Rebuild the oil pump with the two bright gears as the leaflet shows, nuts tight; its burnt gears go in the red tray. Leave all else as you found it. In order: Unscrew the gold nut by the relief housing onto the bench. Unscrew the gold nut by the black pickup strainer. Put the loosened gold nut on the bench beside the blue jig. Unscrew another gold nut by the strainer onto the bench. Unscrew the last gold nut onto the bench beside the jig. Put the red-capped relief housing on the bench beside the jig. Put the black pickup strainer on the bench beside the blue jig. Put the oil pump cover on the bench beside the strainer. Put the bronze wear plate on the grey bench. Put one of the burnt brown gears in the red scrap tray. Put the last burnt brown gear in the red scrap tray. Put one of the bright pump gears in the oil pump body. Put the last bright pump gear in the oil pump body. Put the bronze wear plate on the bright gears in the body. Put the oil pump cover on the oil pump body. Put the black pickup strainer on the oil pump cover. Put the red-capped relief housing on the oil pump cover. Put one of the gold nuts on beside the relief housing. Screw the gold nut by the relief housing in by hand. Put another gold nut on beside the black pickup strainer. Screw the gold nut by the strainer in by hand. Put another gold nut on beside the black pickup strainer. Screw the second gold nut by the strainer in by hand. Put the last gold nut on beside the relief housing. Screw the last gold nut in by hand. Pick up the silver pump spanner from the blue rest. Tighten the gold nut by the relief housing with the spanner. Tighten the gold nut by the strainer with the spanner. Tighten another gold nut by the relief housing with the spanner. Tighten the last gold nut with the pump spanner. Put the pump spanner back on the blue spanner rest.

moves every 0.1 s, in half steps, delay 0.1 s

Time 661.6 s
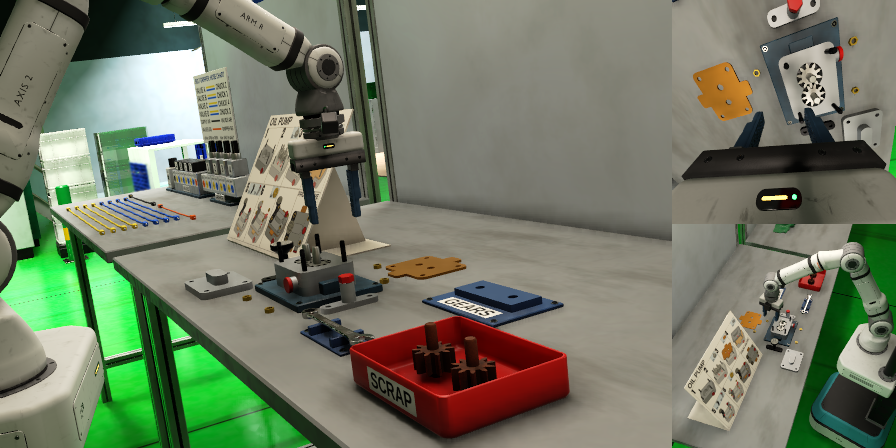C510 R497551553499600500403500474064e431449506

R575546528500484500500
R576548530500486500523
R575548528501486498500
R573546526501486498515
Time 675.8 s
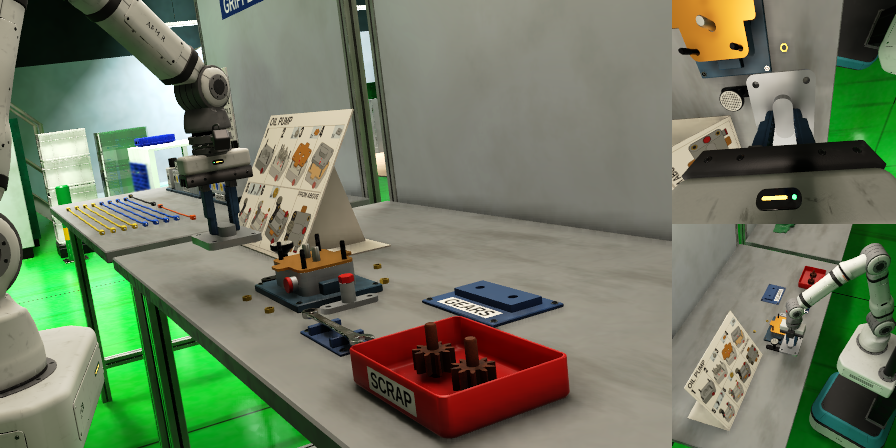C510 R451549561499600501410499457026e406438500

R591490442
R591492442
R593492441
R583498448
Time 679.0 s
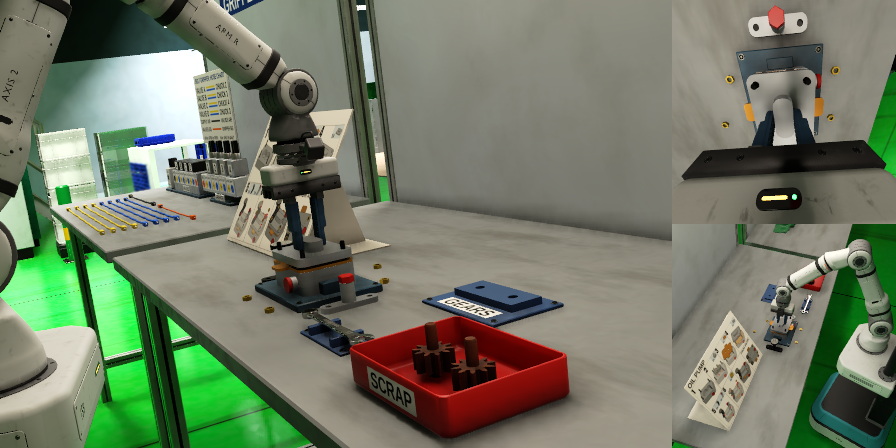C510 R482557542499600501410500457026e422443500

hold
R499502498500500500510
R500502500500500500509
hold
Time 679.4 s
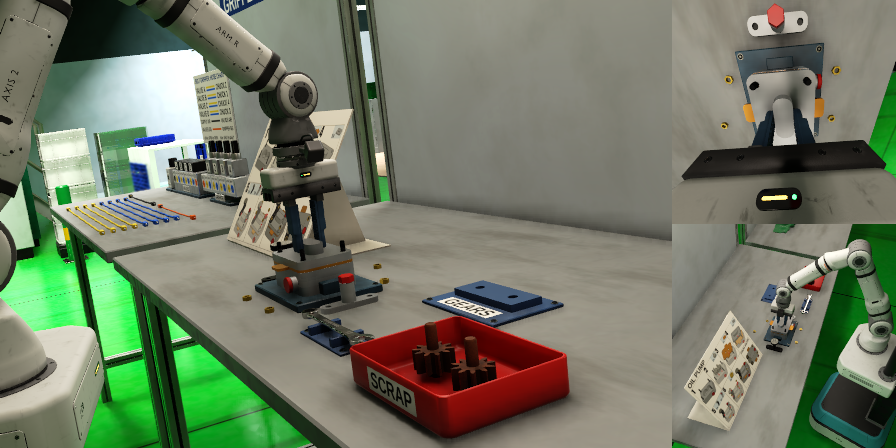C510 R482558542499600501410500457034e422443500

hold
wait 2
R499484502
R498468507500500500503
R490458522
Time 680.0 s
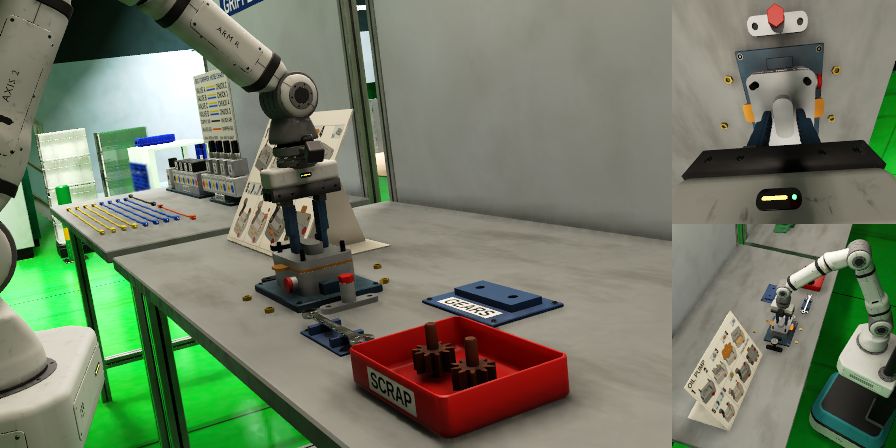C510 R482556542499600501410500457035e421442499

R480460539500500500509
R472478560
R465498577500500500507
R461512587
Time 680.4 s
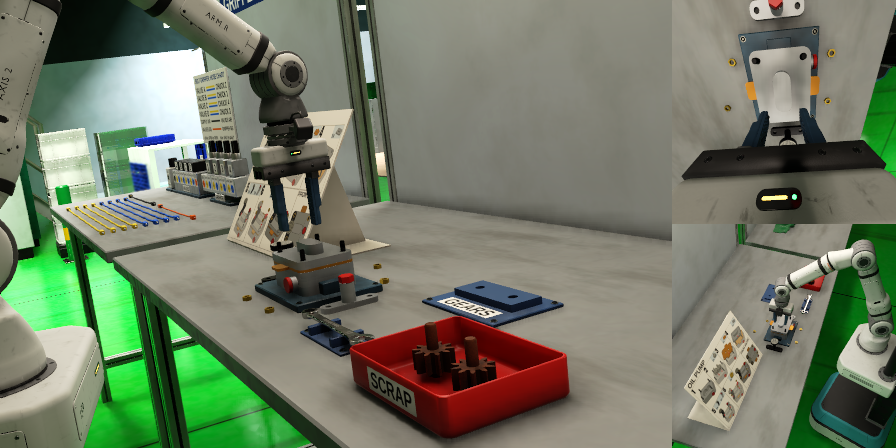C510 R477549552500600500410500457048e418442503

R461516585
R467522566
R478526544
R488518524
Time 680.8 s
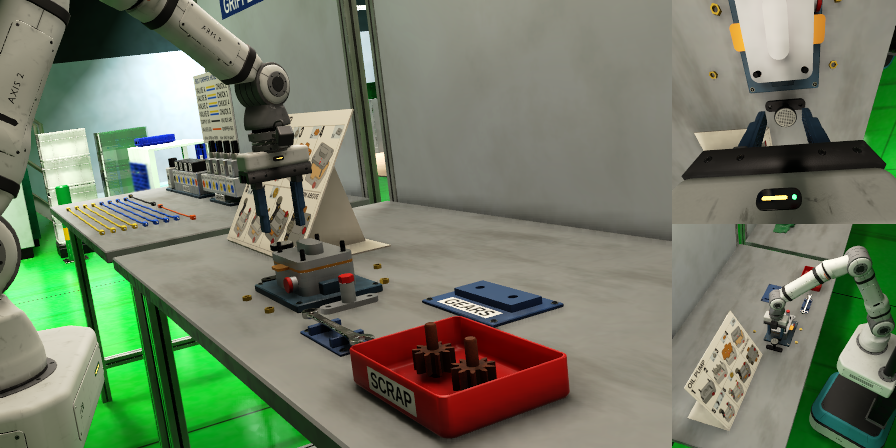C510 R470553568500600500410500457051e418445511

R497508509502500499503
hold
hold
hold
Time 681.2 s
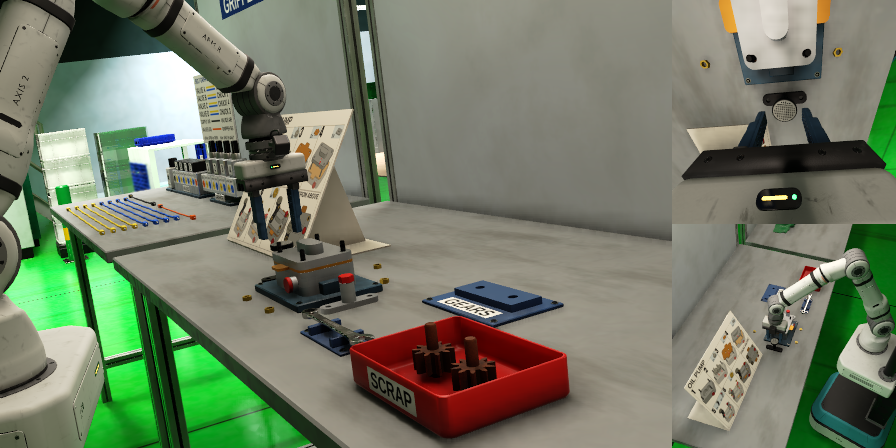C510 R469555570500600501410500457054e418446512

hold
hold
R499522498
R498540499
R498536501
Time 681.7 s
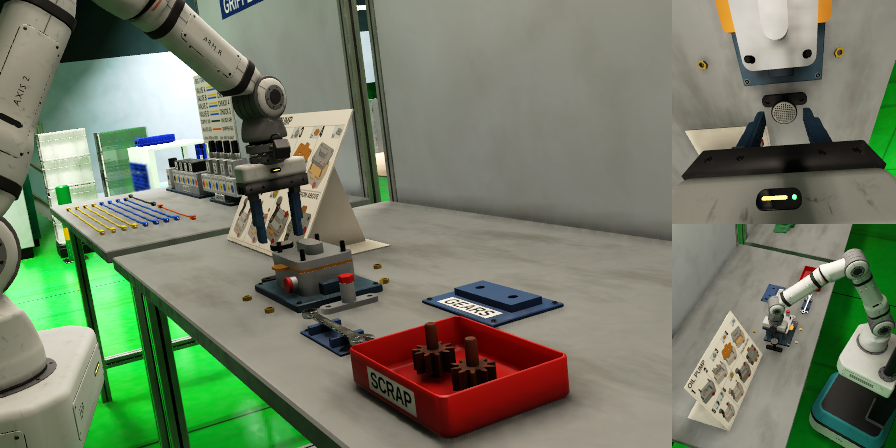C510 R469559570500600501410500457054e419447513

R500518500
hold
hold
hold
R500500500500500500460
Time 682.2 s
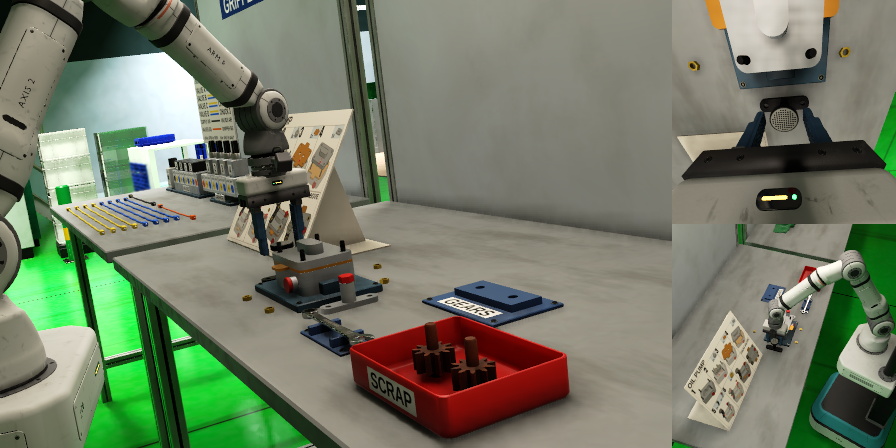C510 R469562570500600501410500457054e420448514

R500500500500500500460
R500500500500500500460
R498500501500500500460
R498500501500500500490
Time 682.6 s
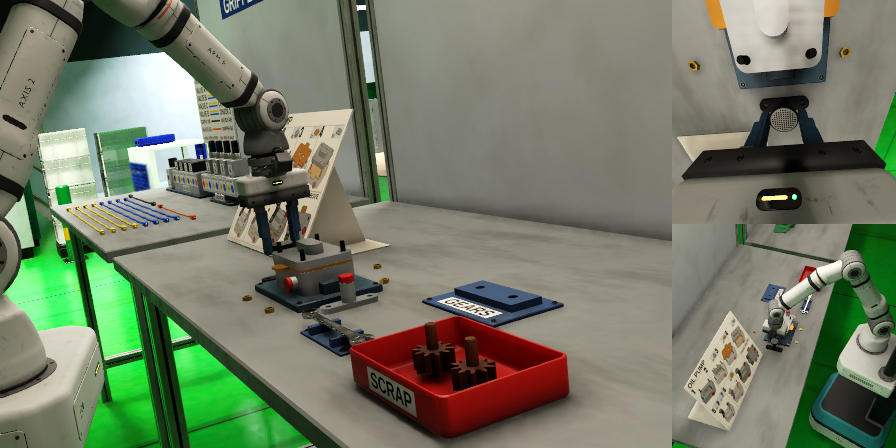C510 R469562570500600501410500457039e420448514

R500500500500500500490
R501488498500500500490
R501466496
R506442486
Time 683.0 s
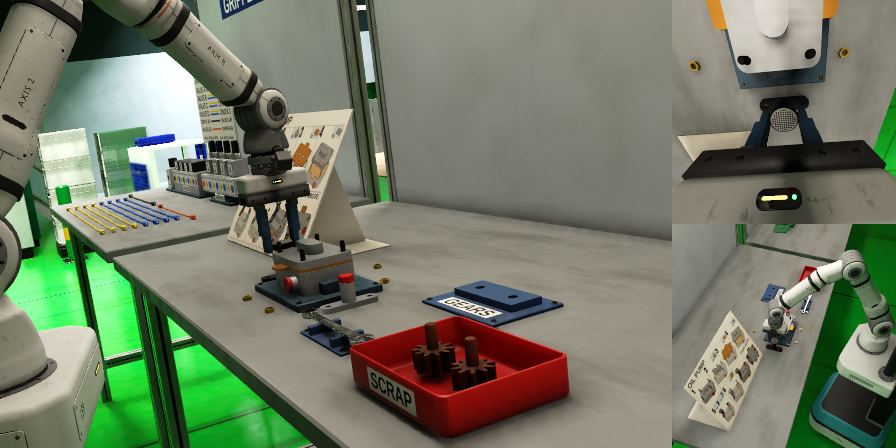C510 R469559569500600501410500457038e419447513

R516428468
R524424453
R527424444
R527436444
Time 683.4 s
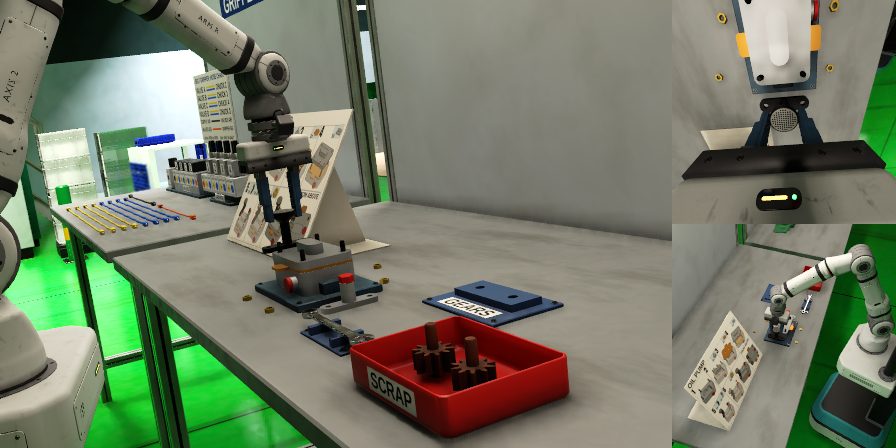C510 R473543561500600501410500457038e415441504

R524454449
R518480463
R509506481
R502516493
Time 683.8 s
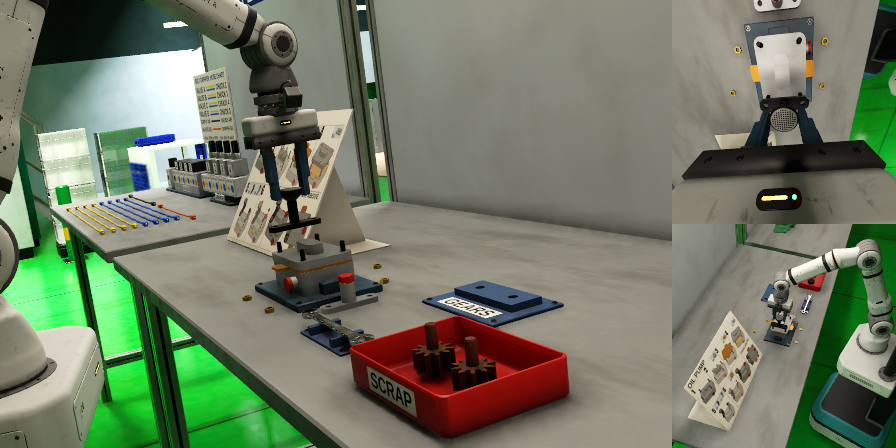C510 R477539552500600501410500457038e414440499

R499512498
hold
hold
R501498502
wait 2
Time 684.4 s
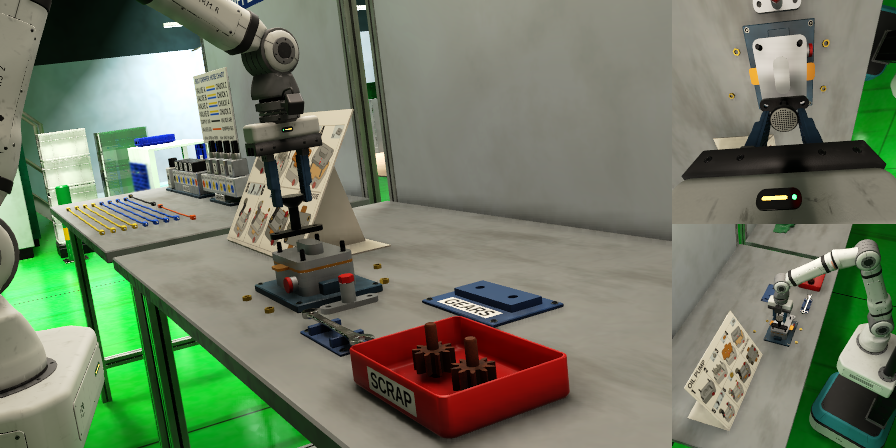C510 R477540552500600501410500457038e414440499

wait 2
R500502500
R500504500
R500506500
R499506498
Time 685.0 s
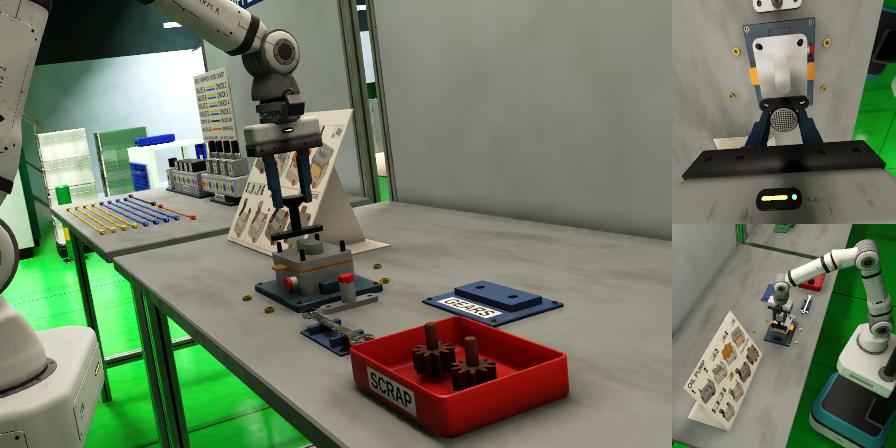C510 R477541553500600501410500457038e415440500

R499508498
R500508500
hold
R498502501
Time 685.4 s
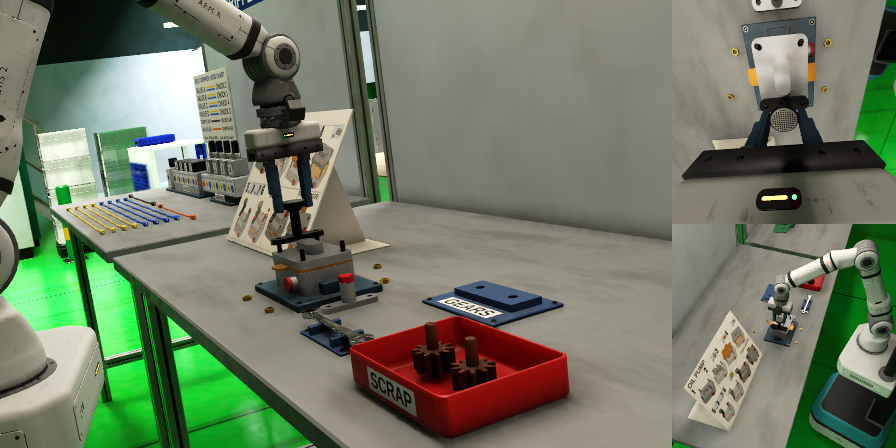C510 R477543552500600501410500457038e415440500

hold
hold
hold
R500502500
R500506500
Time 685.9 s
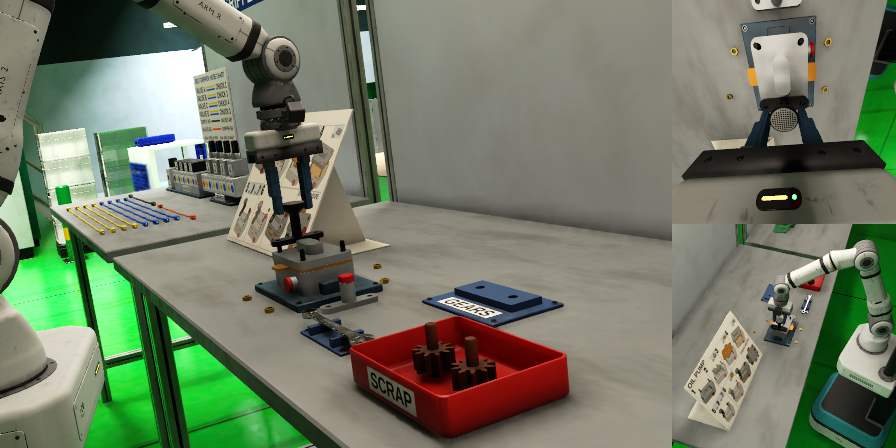C510 R477543552500600501410500457038e415440500

R500510500
R500512500
R499508498
R498504499
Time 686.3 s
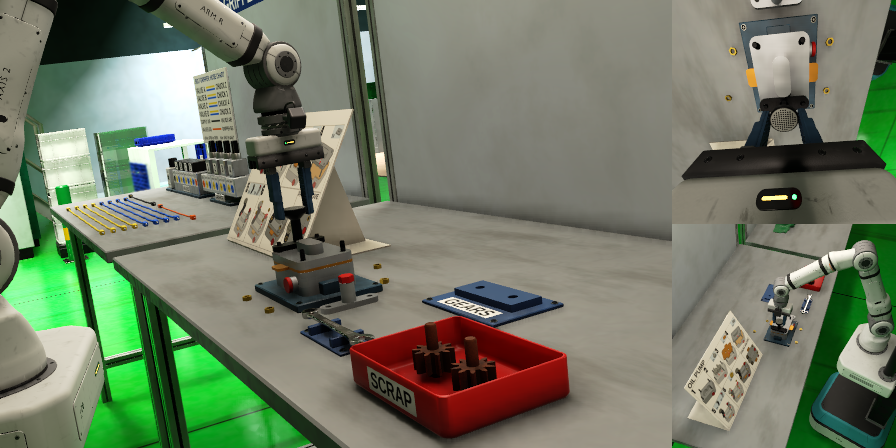C510 R477546552500600501410500457038e416441501

hold
R500500500500500500510
R500500500500500500509
hold
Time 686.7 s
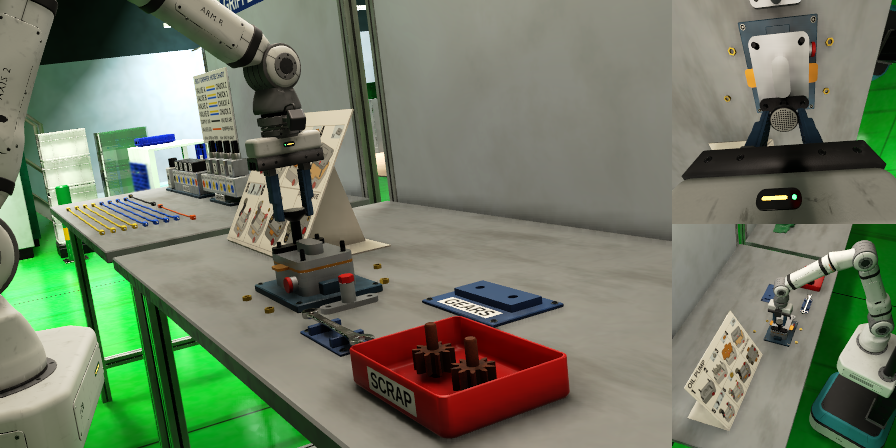C510 R477546552500600501410500457046e416441501

hold
hold
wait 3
R502484499
R503470495500500500497
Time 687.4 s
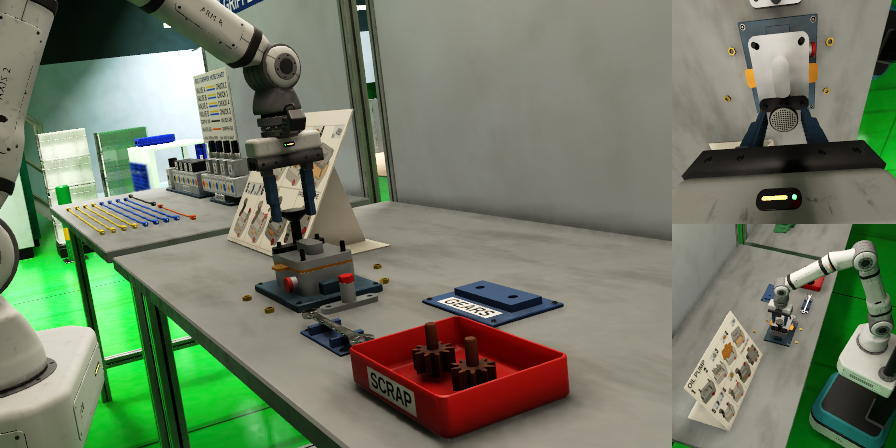C510 R477546552500600501410500457047e416441500

R509464481
R516472464500500500497
R525494445
R531518430500500500496
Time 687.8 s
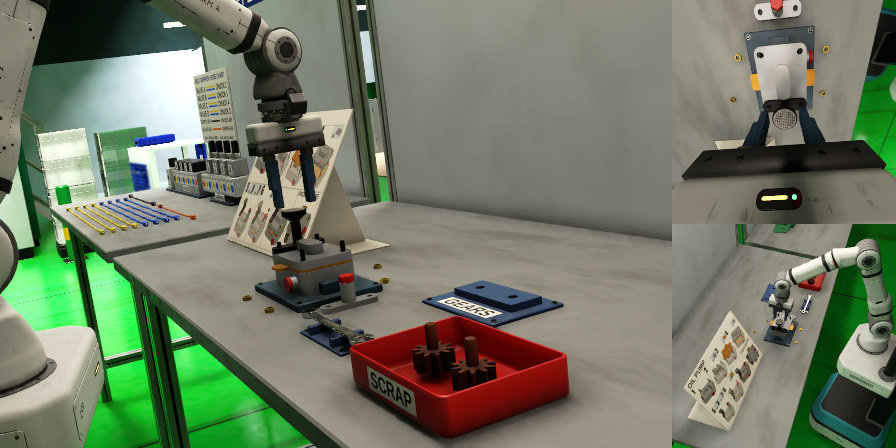C510 R480539547500600501410500457043e415439496

R537532422
R538536418498500501497
R538536416
R536536418498500501497
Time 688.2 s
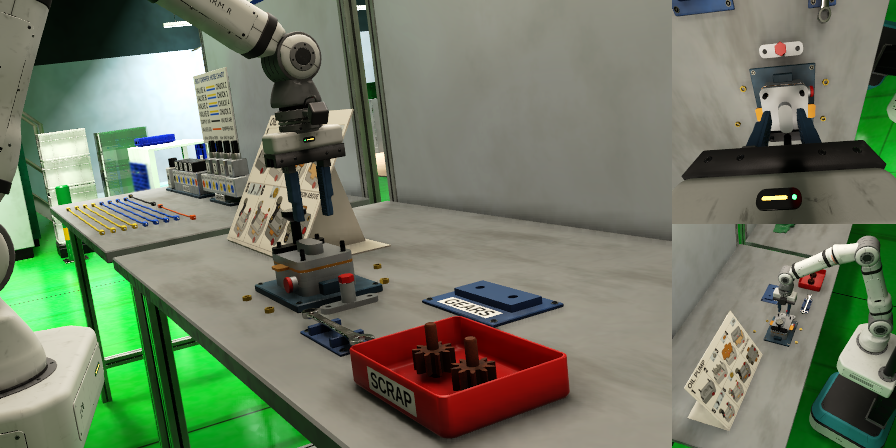C510 R488546530499600501410500457036e420440492

R534542425
R527548438
R518544461
R508536483499500498500
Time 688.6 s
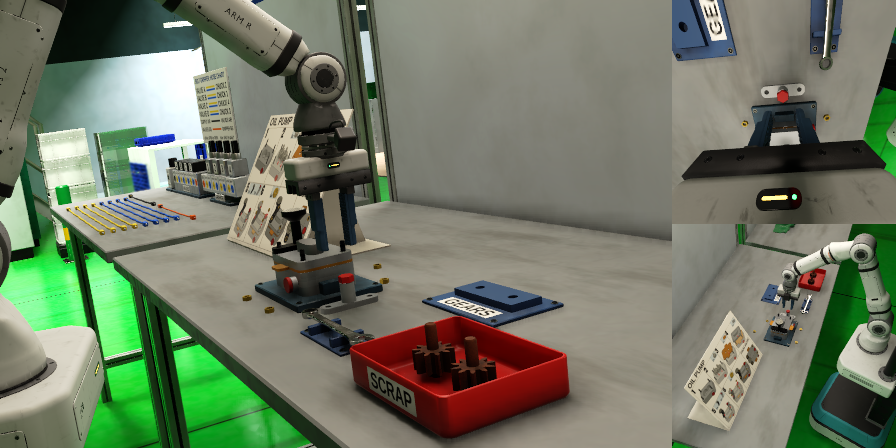C510 R495556516499600501410499457033e426442489

R501520496
R500508500
hold
hold
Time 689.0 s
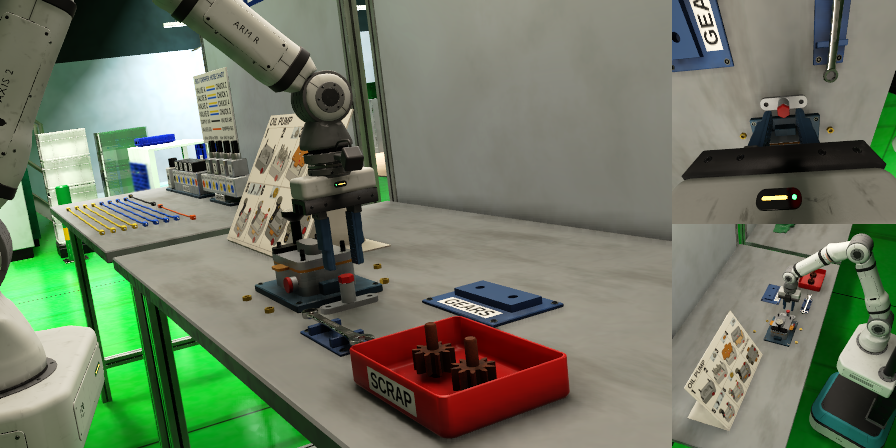C510 R495559515500600500410500457033e428443490

hold
hold
R498522501
R499544502
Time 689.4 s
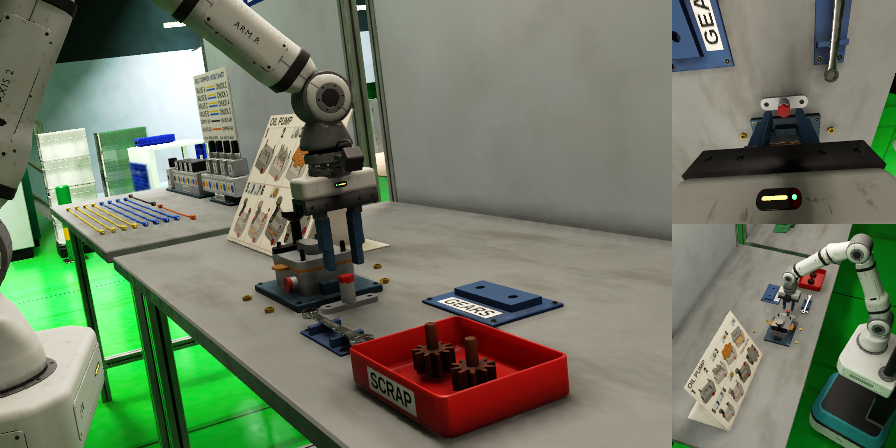C510 R495561515500600500410500457033e429444490

R501540502
R500520500
hold
hold
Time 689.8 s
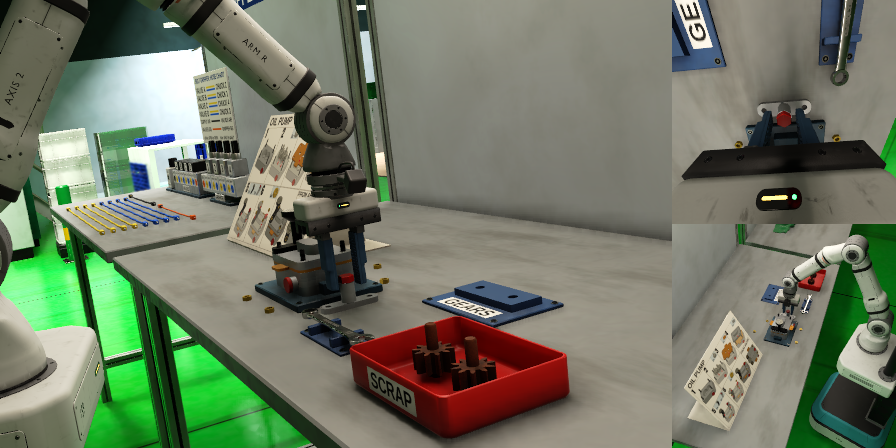C510 R495567515500600500410500457033e432446491

R500500500
hold
hold
R500500500500500500467
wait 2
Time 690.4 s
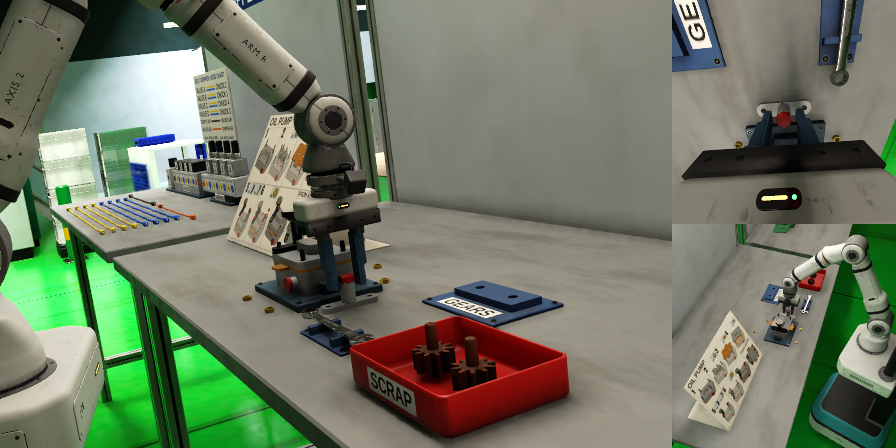C510 R495567515500600500410500457028e432446491

hold
hold
hold
R499486502
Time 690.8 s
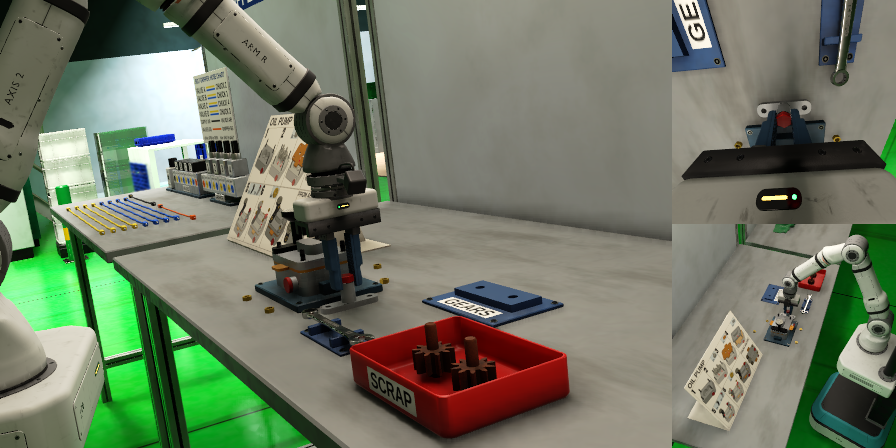C510 R495567515500600500410500457020e432446491

R499466504
R494444514
R486430529
R480424544
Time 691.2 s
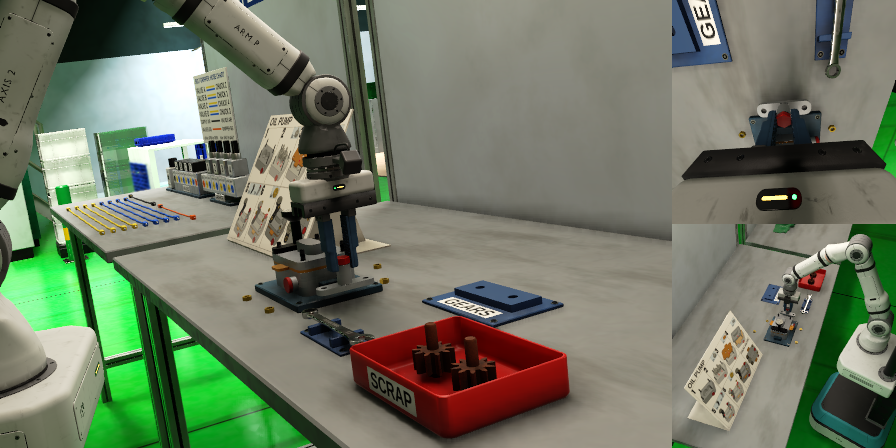C510 R494556518500600500410500457020e426442491

R476426551
R476438551
R478456546
R483480534
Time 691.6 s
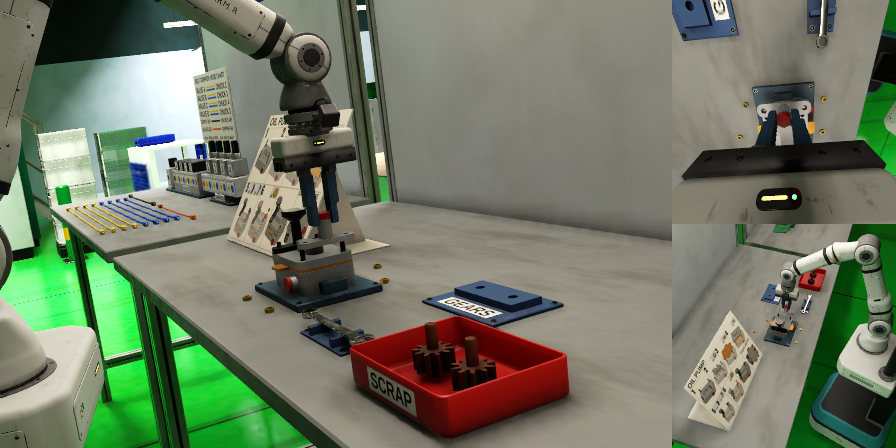C510 R488543529500600500410500457020e418439491

R491508519
R498518507
R501512502
hold
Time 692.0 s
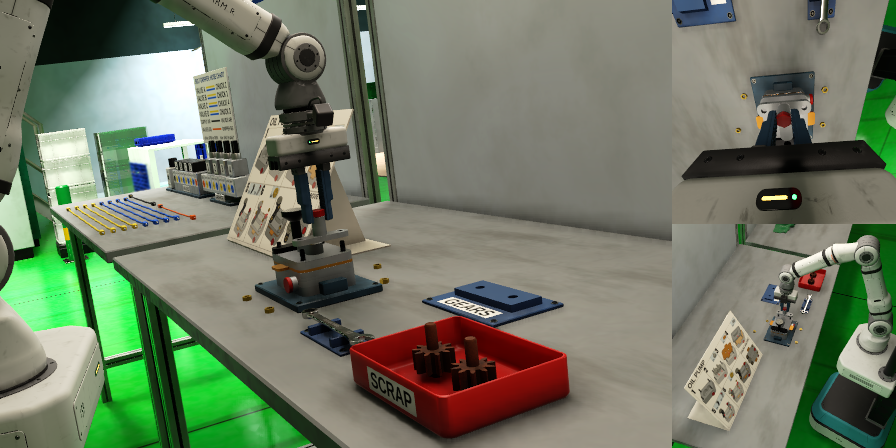C510 R487545531499600500410500457020e418440493

hold
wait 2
R500500500
R500502500
R500504500
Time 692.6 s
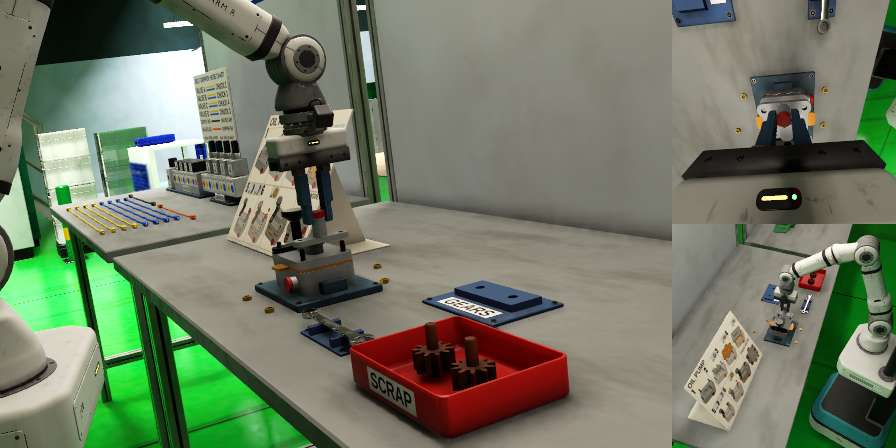C510 R487546531500600500410500457020e418440493

R500506500
R500508500
R498508501
R498506499
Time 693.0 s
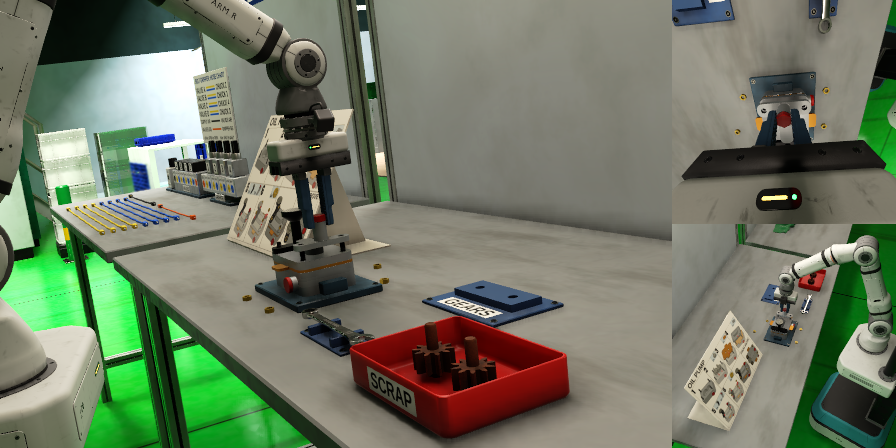C510 R487547531500600500410500457020e419440493

R499504498
R500502500
R500502500
hold
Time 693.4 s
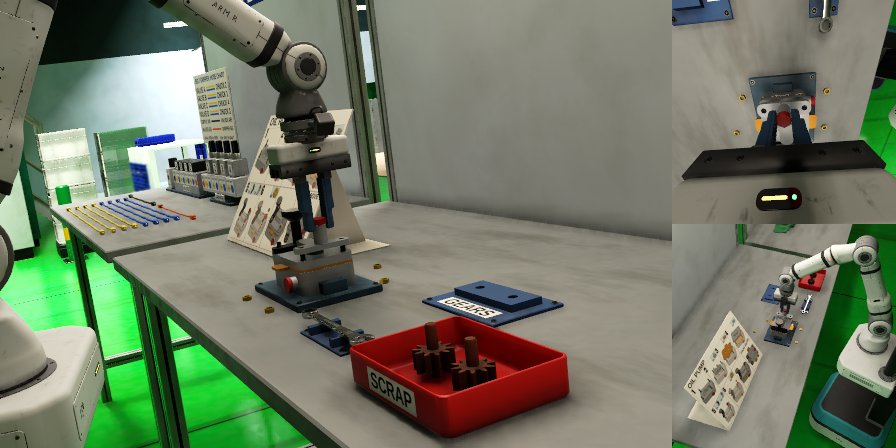C510 R487548531500600500410500457020e419440493

hold
R500502500
R498506501
R498510501
R500512500
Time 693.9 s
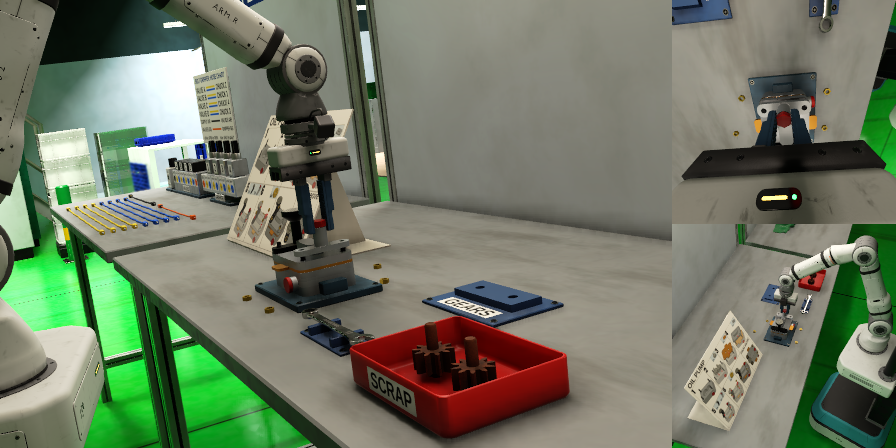C510 R487550531500600500410500457020e420440494

R500510500
R500506500
hold
R500502500500500500510
R500502500500500500509
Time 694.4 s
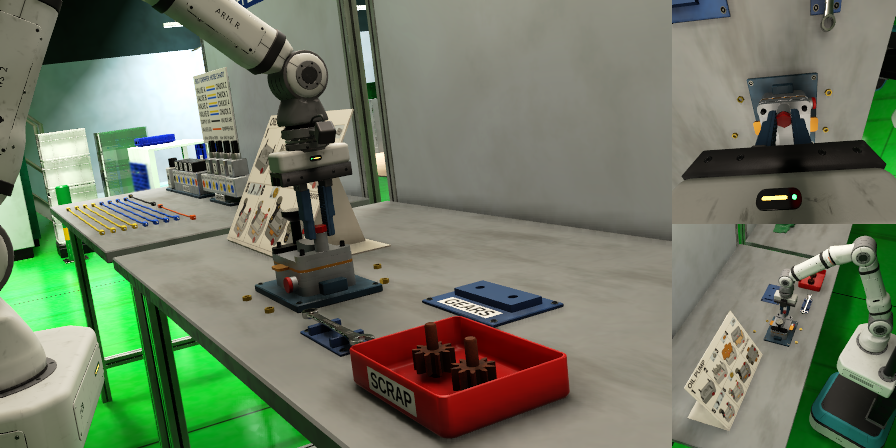C510 R487551531500600500410500457020e421441494

hold
hold
hold
hold
R500478500
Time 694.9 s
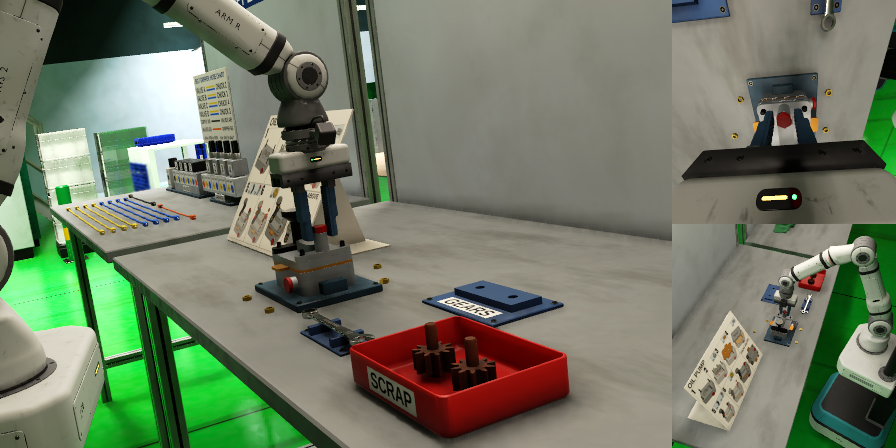C510 R487551531499600500410500457029e421441494

R498454499500502500500
R495438497500508500500
R493436496500516500500
R486456494500532500500
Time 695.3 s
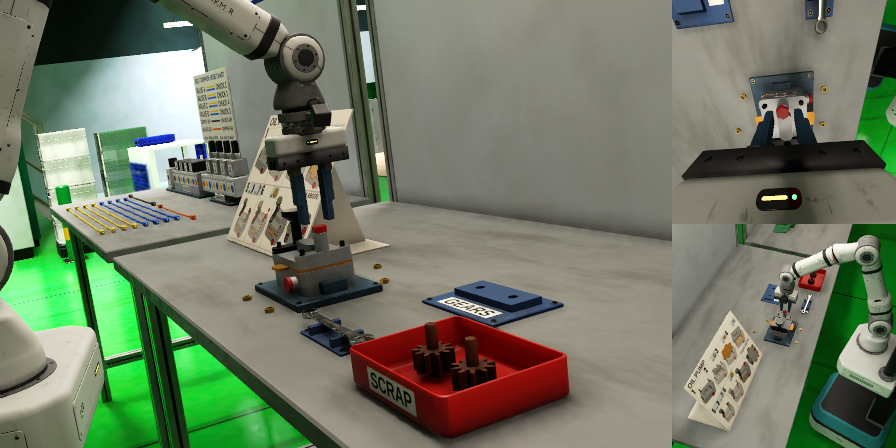C510 R487541531500600500408500460029e415438491

R476484488500548500497
R468518484500564500500
R463540482500578500500
R459556481500586500500
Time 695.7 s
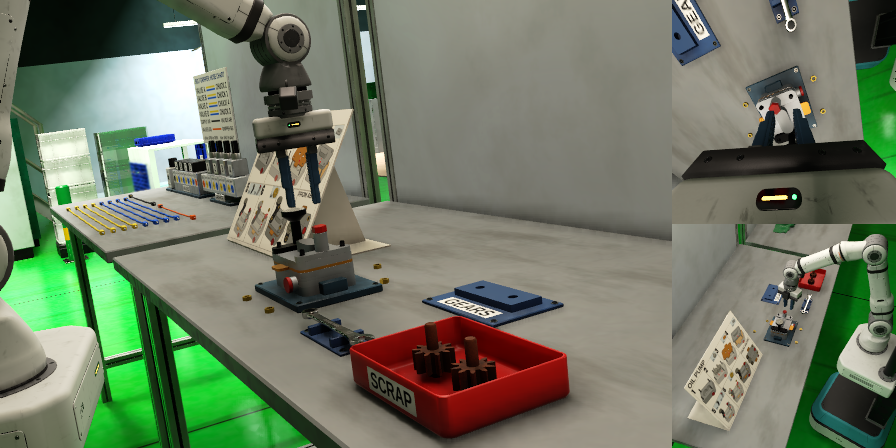C510 R481541528500600500400500499026e411436489

R456560480500588500500
R454562480500590500500
R456562480500590500496
R459564481501584502500
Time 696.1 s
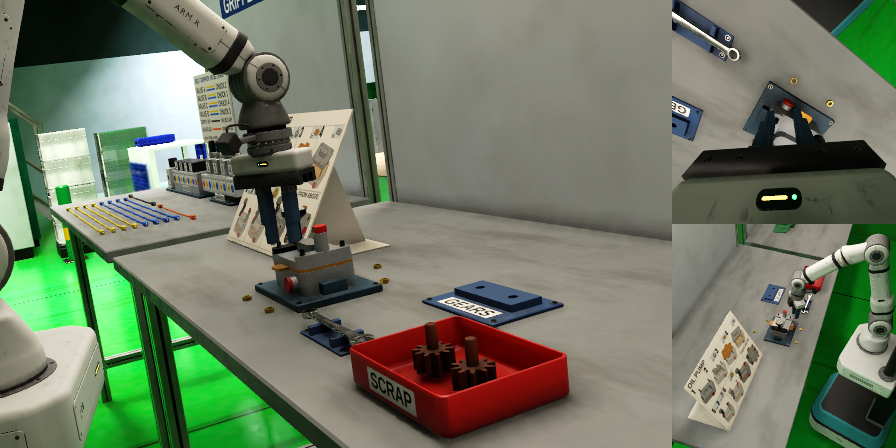C510 R472554524500600500420500561026e410436489

R464566484502572501500
R476560488500548500500
R489546493500522500500
R498526499500508500500
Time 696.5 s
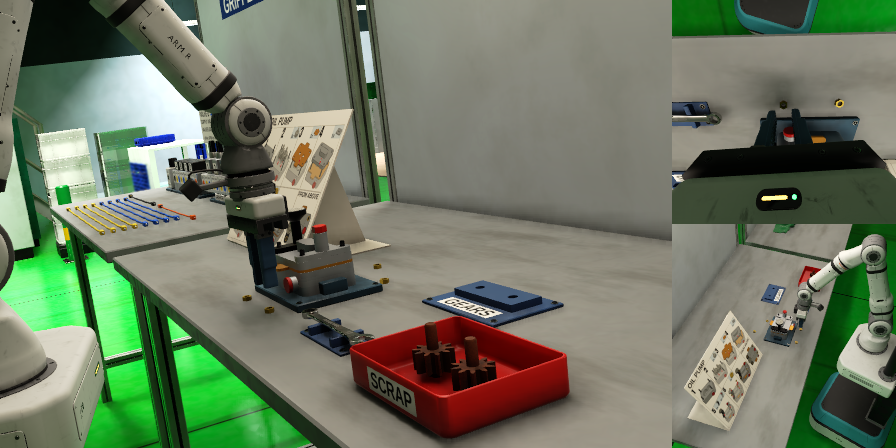C510 R466567521500600500455500589022e415438491

R500510500
hold
hold
hold
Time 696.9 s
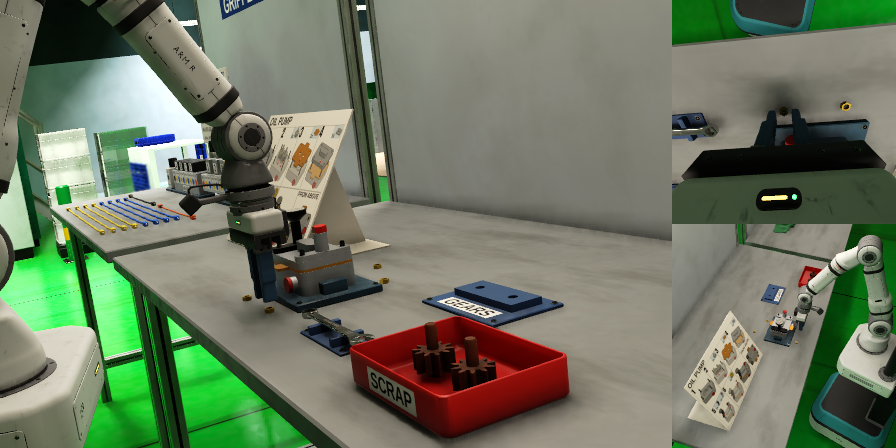C510 R466569521500600500456500590022e416439492

R500514500
R500526500
R500524500
R500514500
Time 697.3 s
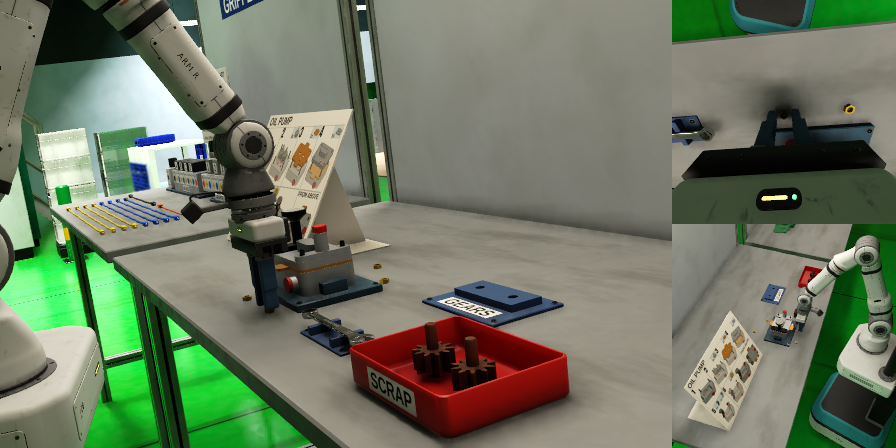C510 R466573521500600500456500590022e419440494

hold
hold
hold
R500500500500502500478
hold
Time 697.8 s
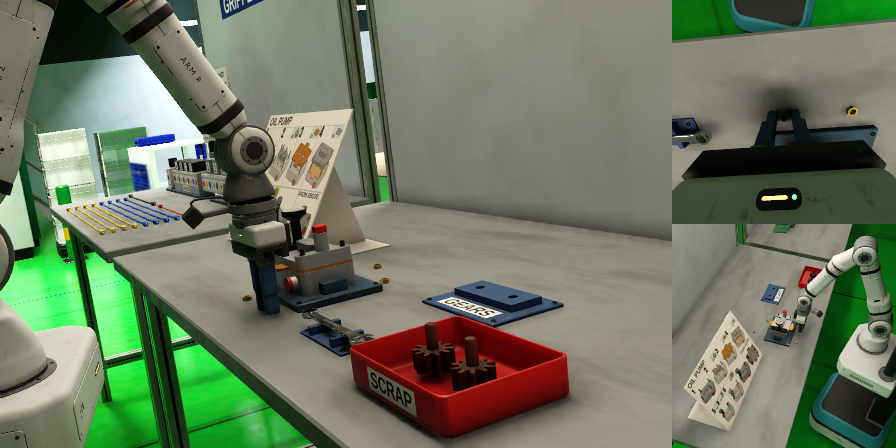C510 R466574521500600500456500590022e419440494

hold
hold
hold
hold
R500486500
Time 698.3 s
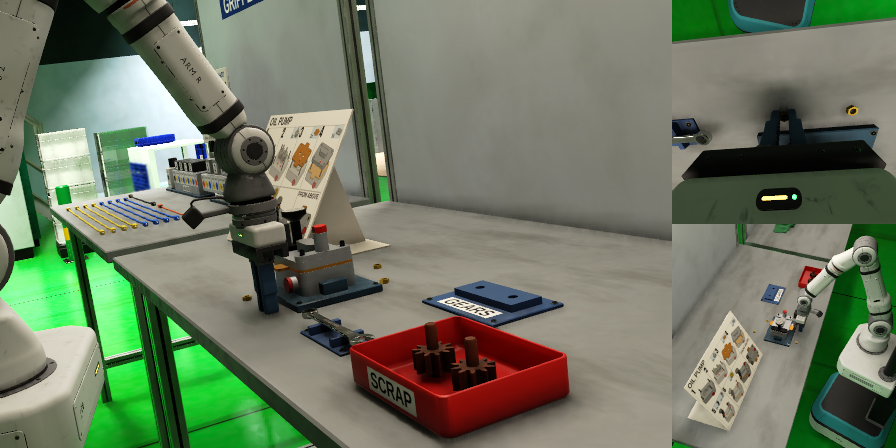C510 R466574521500600500457500590012e419440494

R502462501
R509438503500502500500
R521424508500504500500
R536424516500508500500
